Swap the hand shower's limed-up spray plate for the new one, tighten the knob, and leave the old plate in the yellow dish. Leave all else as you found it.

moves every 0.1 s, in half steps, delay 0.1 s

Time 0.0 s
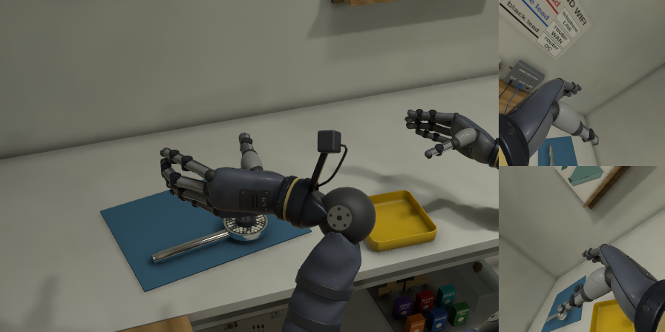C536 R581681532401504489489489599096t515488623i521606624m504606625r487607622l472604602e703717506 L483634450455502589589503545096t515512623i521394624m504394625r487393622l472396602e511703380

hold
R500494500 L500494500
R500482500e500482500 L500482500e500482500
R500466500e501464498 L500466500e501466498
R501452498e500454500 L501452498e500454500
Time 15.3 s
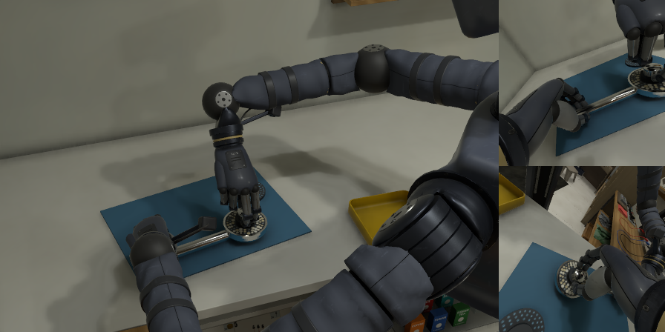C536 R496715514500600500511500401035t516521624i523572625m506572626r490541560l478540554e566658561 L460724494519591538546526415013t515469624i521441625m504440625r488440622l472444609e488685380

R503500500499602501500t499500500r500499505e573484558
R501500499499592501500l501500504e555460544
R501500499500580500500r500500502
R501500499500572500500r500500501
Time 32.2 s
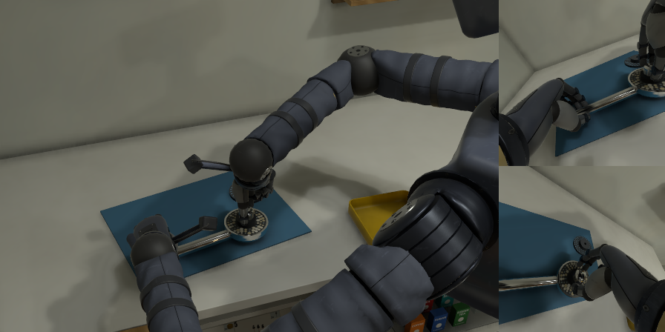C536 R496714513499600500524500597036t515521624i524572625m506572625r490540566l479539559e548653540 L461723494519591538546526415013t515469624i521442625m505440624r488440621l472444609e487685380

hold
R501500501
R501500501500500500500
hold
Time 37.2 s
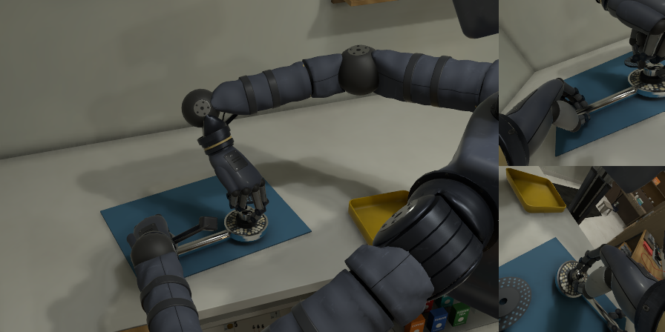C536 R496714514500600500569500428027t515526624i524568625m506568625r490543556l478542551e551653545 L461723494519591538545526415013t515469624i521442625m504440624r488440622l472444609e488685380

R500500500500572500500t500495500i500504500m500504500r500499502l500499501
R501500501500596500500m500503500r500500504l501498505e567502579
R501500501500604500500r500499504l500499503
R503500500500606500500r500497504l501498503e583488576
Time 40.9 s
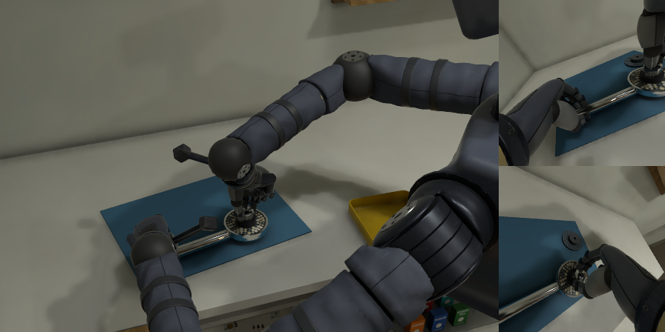C536 R496714514500600500535500594022t516529624i524565625m506567625r490540563l479539557e548653539 L461723494519591538545526415013t515469624i521442625m504441624r488441622l472444609e488685380

R500498500500414500500t501516495i499491497r500500497e528488547
R501498501500398500500r500500497l500500498
R501500499500394500500t500518495i499489497m500490497r500500497l500500498
R501498499500394500500t500518494i498490497l500500498e549460564
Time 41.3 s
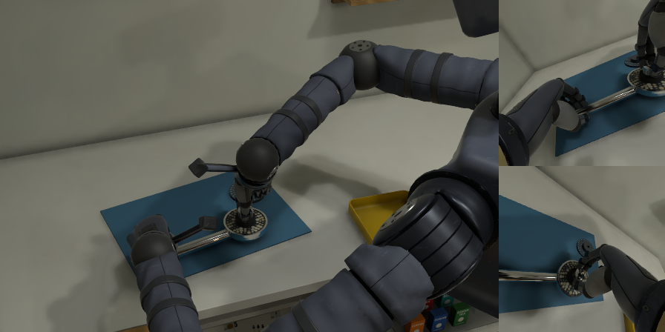C536 R496714514500600500474500597021t516530624i524565625m506567625r490540560l479540554e555649551 L461723494519591538546526415013t515469624i521442625m504441624r488441622l472444609e488685380

R501498499500394500500r500501497l500501498
R501498499500396500500l500501498
R501498499497396500500e566474556
R500498500497394500500r499501499l500501499
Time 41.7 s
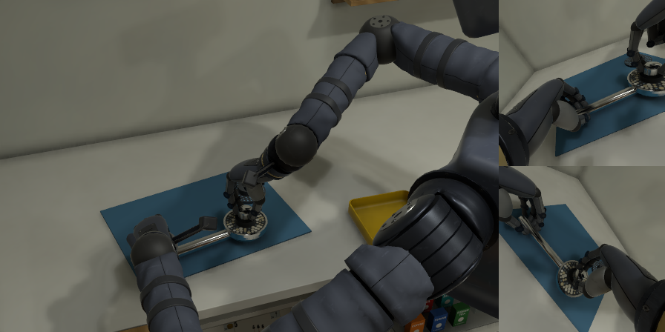C536 R496714514500600501414500550021t516530624i523565625m506566625r490541557l478541552e567642564 L461723494519591538546526415013t515469624i521442625m504441624r488441622l472444609e488685380

R500498500499396501500e556470539
R500498500499412501500
R500498500499428499500r500502499
R500498500499434499500
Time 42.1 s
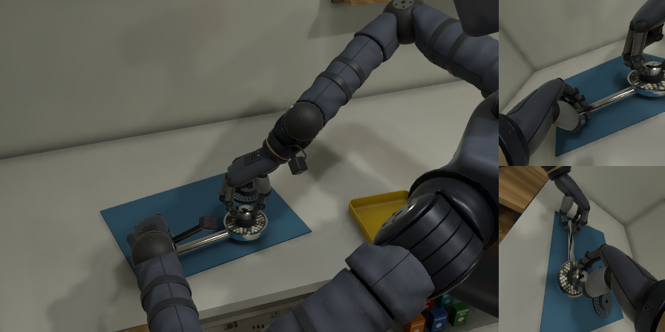C536 R497714514500600501401500483021t516529624i523564625m506566625r490542556l478542551e576636569 L461723494519591538545526415013t515469624i521442625m504441624r488441622l472444609e488685380

R500500500499440501500
R499500501499444501500
R499498501500446500500e507534507
R497498500500446500500e508572512
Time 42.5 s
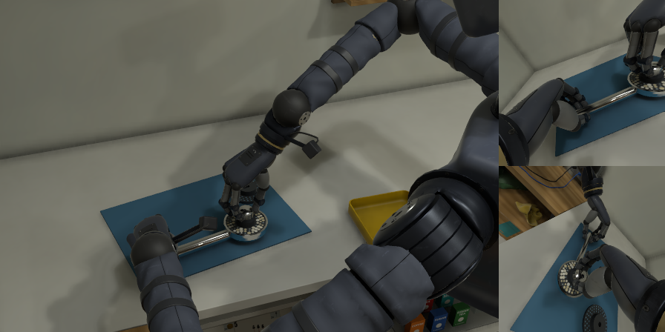C536 R497714514500600501418500443021t516529624i523564625m506566625r490543556l478542551e576636570 L461723494519591538545526415013t515469624i521442625m504441624r488441622l472444609e488685380

R500500500500438500500
R500500500500428500500
R500498497499420499500
R500498497499410499500
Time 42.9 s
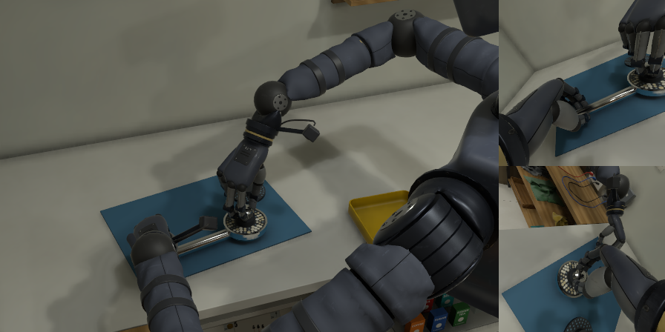C536 R496714514500600501447500415021t516529624i523564625m506565625r490543556l478542551e576647570 L461723494519591538546526415013t515469624i521442625m504441624r488441622l472444609e488685380

R499500499500400500500e434524446
R499500499500394500500t499520494i499492498m500492497
R499498499501392499500
R499500499501392499500e419494411
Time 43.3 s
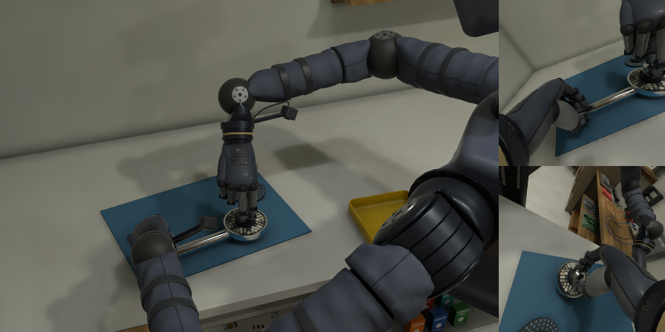C536 R496714514499600499524500403021t516529624i524564625m506565625r490543556l478542551e559654555 L461723494519591538546526415013t515469624i521442625m504441624r488441622l472444609e488685380

R499500499501400499500
R500498497501436499500
hold
hold
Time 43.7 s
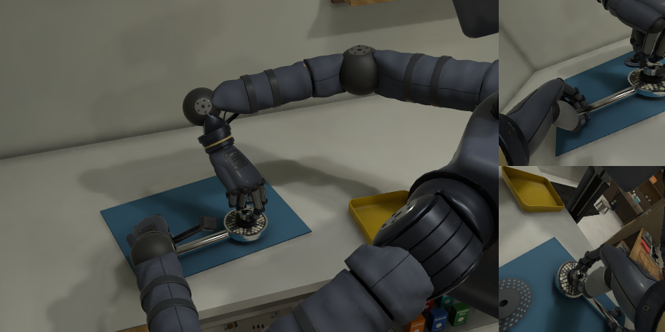C536 R496714514500600498573499431021t516530624i524565625m506566625r490543556l478542551e550653544 L461723494519591538545526415013t515469624i521442625m504441624r488441622l472444609e488685380

R499500501503498500500
Lm501512494r501505498
hold
Rt499514496i499493498m500493497
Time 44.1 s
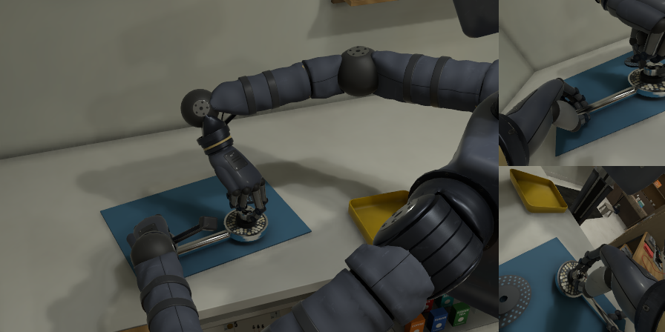C536 R496714514500600499573500432021t516530624i524565625m506566625r490543556l478542551e550653543 L461723494519591538545526415013t515469624i521442625m505441624r488441622l472444609e488685380

R500500500501502499500t499505499i500498499m500498499
R500500500501504499500t500499500i500501500m500501500
R500500497500512500500t500498500i500502500m500502500
R500500497500524500500t500497500i500503500m500503500
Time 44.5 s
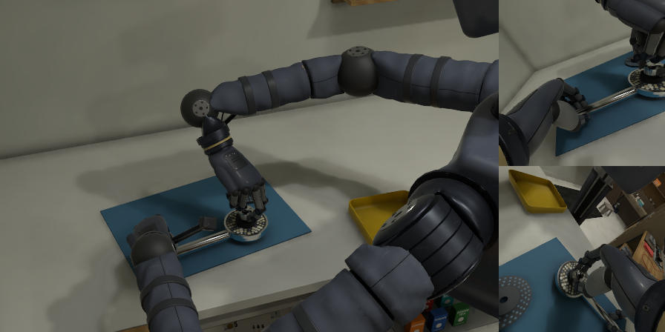C536 R496714514500600500572500430024t516528624i524566625m506567625r490543556l478542551e550653544 L460723494519591538546526415013t515469624i521442625m505441624r488441622l472444609e488685380

R501500499500556500500t500497500i500504500m500504500e534502547
R501500501501586501500t499495500i500505500m500504500r500498504l501498502
R503500503500602500500t499495500l501497503e574498584
R503500503500606500500t499497500r500498507l500499504
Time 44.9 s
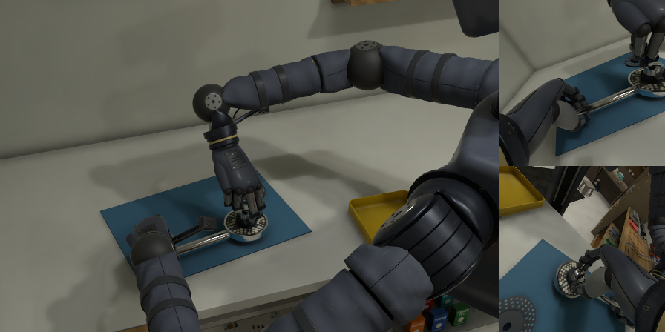C536 R496714513500600501541501409032t516524624i524570625m506571625r490543556l478541551e557654553 L460723494519591538545526415013t515469624i521442625m505441624r488441622l472444609e488685380

R501498501500606500500r500500504l500499503
R500498500499604501500t500501500r500500502e573476558
R501498499497592503500r500500502l500500502e554448543
R501498499499578501500l501500502
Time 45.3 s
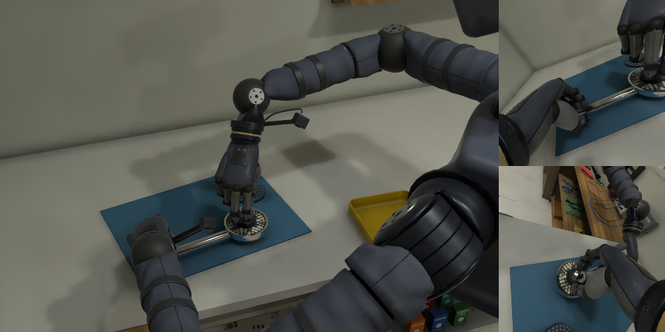C536 R496714514501600501458501409036t515521624i524572625m506573625r490541562l478539556e575647569 L461723494519591538546526415013t515469624i521442625m505441624r488441622l472444609e488685380

R500500500500572500500r500500502
R500500500501564501500r500500502l501500502
R501500499500556500500e500450497
R501500499497554500500r500499501e504488502
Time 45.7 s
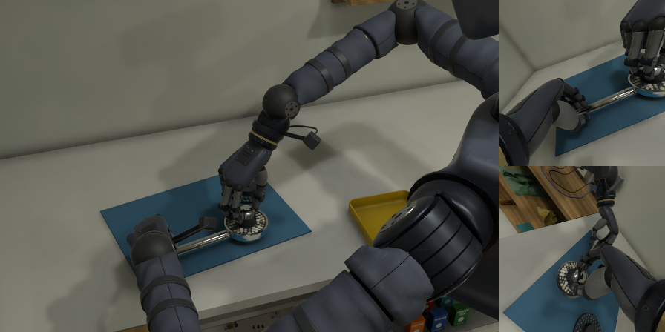C536 R497714514500600501420501441036t515522624i524572625m506573625r490541565l479539558e576635570 L461723494519591538545526415013t516469624i521442625m505441624r488441622l472444609e488685380

R500502497500558500500l500500501e507536507
R500502500500570500500e509578508
R496498504501586501500
R497500503500598500500
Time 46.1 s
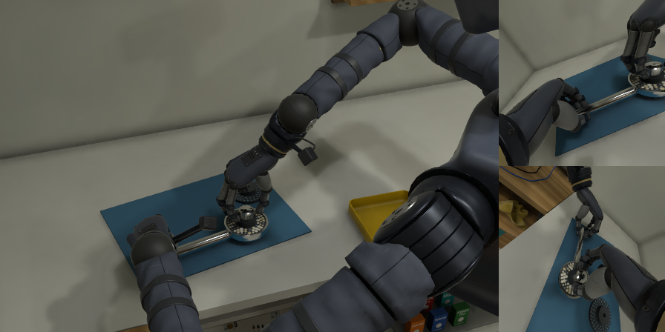C536 R497714513501600500403501476036t515522624i524572625m506573625r490540566l479539559e578642571 L461723494519591538545526415013t516469624i521442625m505441624r488441621l472444609e488685380

R494494500501604501500
R497500500501606501500
R497500500501606499500
R497502500501606499500e426518429
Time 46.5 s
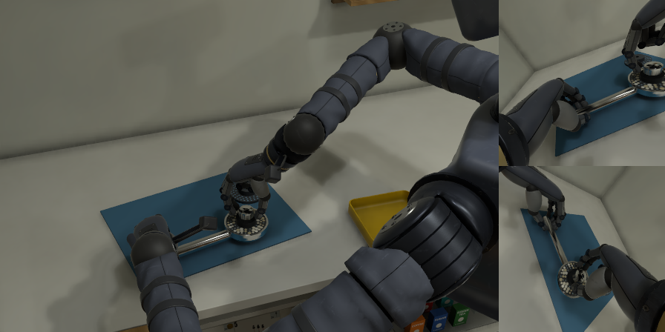C536 R496714513499600499417500556036t515522624i524572625m506573625r490540566l479539560e565653561 L461723494519591538545526415013t516469624i521442625m505441624r488441621l472444609e487685380

R499502499501606499500e431514425 Lt503470487i499510496
R500502500500606497500e438502427
R503502500500604497500e441472430
R501498501502604496500e447470432
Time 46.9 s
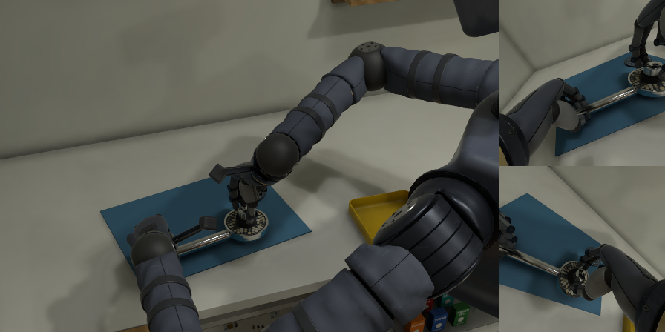C536 R496714513499600499481501598036t515522624i524572625m506573625r490540566l479539560e552652547 L461723494519591538545526415013t516469624i521442625m505440624r488441622l472444609e488685380

R499498501501604499500e463498440
R500500500500572497500
R501500501500528497500
hold
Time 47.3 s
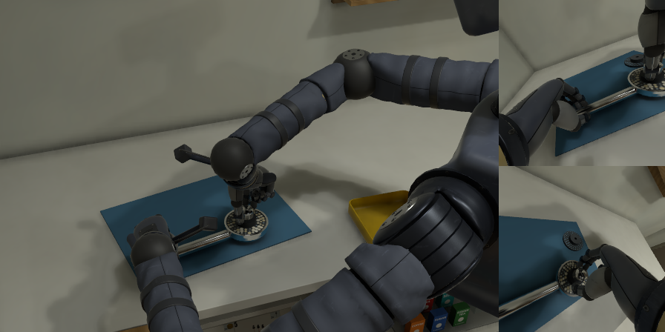C536 R496714513500600500540500592036t515522624i524572625m506573625r490540566l479539560e547653538 L461724494519591538545526415013t516469624i521442625m505440624r488440622l472444609e488684380

R500500500500500500500
hold
Rt500502500i500498500m500497500
Rt500505500i500495500m500490500
R500500503500498500500m500495500
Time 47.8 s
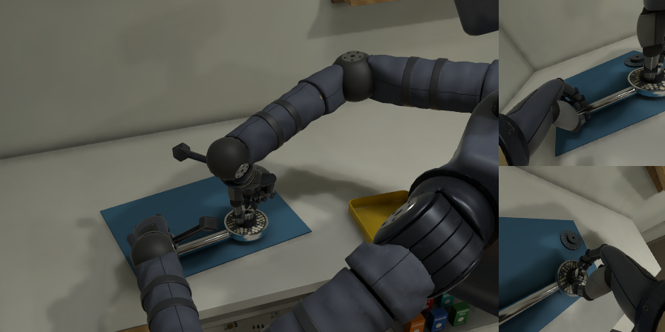C536 R496714513500600500540500592035t515522624i524572625m506572625r490540566l479539560e547653538 L461723494519591538545526415013t516469624i521442625m505440624r488440622l472444609e488684380

Rt500504500i500495500m500500499
R499500501500498500500t500504500i499495500m500501499
R499500501500496500500t500504500i499500500m500501500
Rt500502499i499498499m500499500
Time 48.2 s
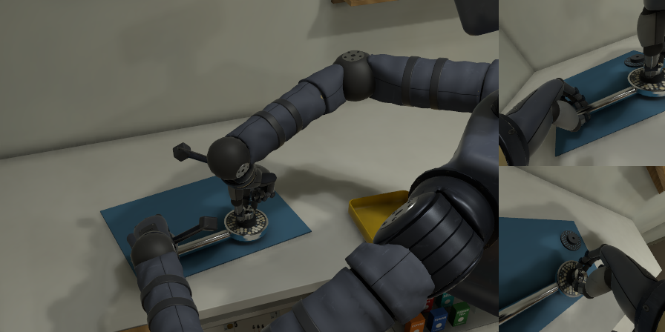C536 R496714514500600500539500592026t515527624i524567626m506569625r490540566l479539560e547653538 L461723494519591538545526415013t516469624i521442625m505440624r488440622l472444609e488684380

R500500500500494500500t501509497i499494498m500495498r500500498l500500498
R500500500500488500500t501517495i499489497m500491497r500500497
R500500500500458500500t502520494i499488497m500490497r500500497l501500497e510476523
R500500500499420501500t501517495i499489497m500492498r500500497e518444538
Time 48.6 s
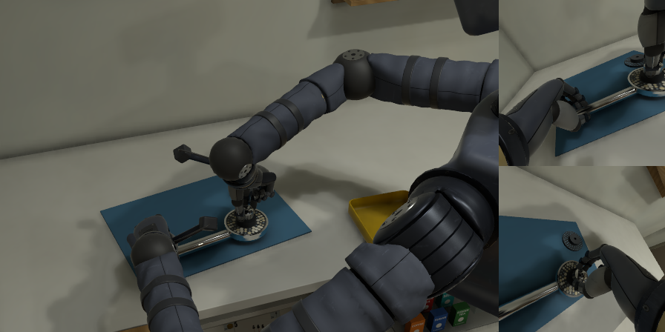C536 R496714514500600500531500595022t516529624i524566625m506567625r490540564l479539558e548651540 L461723494519591538545526415013t516469624i521442625m505440624r488440622l472444609e488685380

R500498500500400500500t501512496i499492498m500495498r500500497l501501497 Le500500500
R500500500500396500500t501514496m500494498r500500497
R501502499500394500500t501516495i498491497m499493497r500500497l500500498
R501498499499394499500t501517495i498489497m499492497r500501497l500500498e556468563
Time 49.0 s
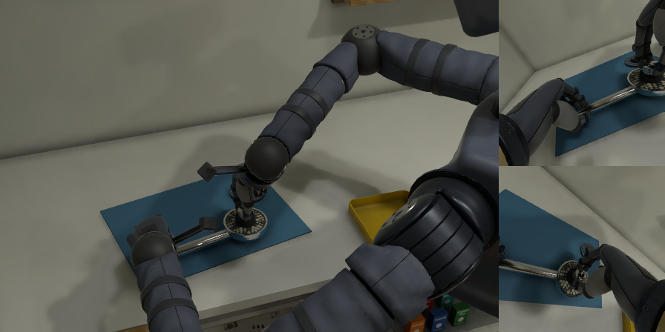C536 R496714514500600500459500591022t516529624i524566625m506567625r490540560l479540554e556642552 L461723494519591538545526415013t516469624i521442625m505440624r488441621l472444609e488685380

R503498500499396499500i498490497l500500498 Le500500500
R503498500499396501500r500501498l500501498
R501500501499394501500t501518494i498490497m501491497
R501502501499396499500r499501499l500501499e560478543
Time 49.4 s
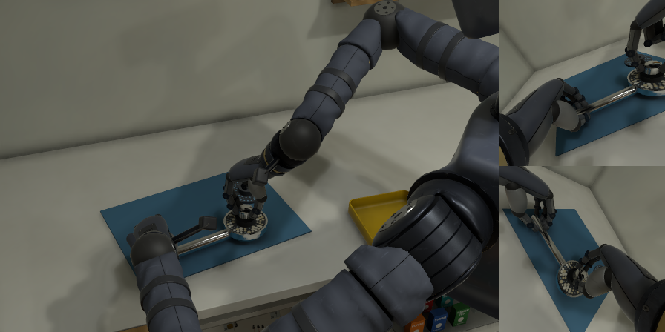C536 R496714513500600500407500536021t516530624i524565625m505567624r491541557l479540552e569636565 L460724494519591538545526415013t516469624i521442625m505440624r488441621l472444609e488685380

R500500500499410499500t500518494l500501499
R500500500497428500500e523464511
R500500500497436500500t500516495m500492498r500501499
R499500501499442501500t501514496i499492498m500493498
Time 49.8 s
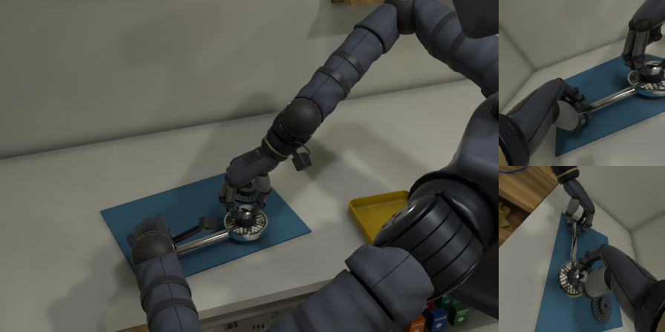C536 R497714514501600500403501474021t515530624i524565625m506567624r490542557l478541551e574629567 L461723494519591538545526415013t516469624i521442625m505440624r488441621l472444609e488685380

R499500501499448501500t501515496r500501499e497494497
R496500501500452500500t500512497i499494499m501495499e509538513
R497500500500454500500e516570521
R500500500500454500500t500516495i499493498m500495498e516584518
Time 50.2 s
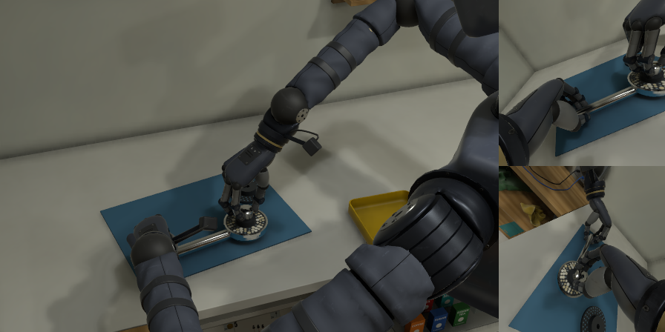C536 R497714514500600500420500441022t515528624i524564625m506566625r490543556l478541551e576634569 L460724494519591538545526415013t516469624i521442625m505440624r488440621l472444609e488685380

R500500500500442500500t501519494i499492498m500493498e505602506
R499500499500426500500t501520493i498491497m500493497e492606491
R499500501500414500500
R499500501499404499500 Li499510497m499512494r500506498
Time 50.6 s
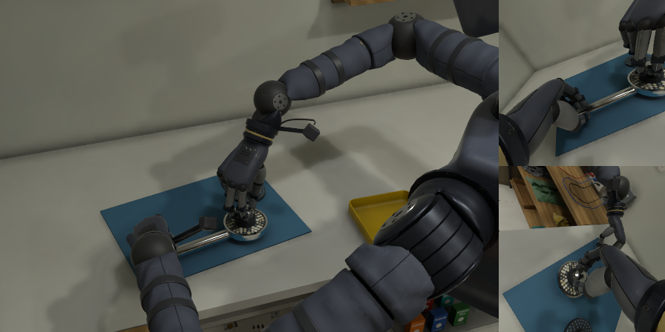C536 R497714514500600500455500411021t515529624i524564625m506566624r490543556l478541551e574653568 L460724494519591538545526415013t516469624i521442625m505440624r488440621l472444609e488685380

R499500499499396499500
R497500497500394500500
R499500499501392499500e417490418
R500500497501392499500e417474413
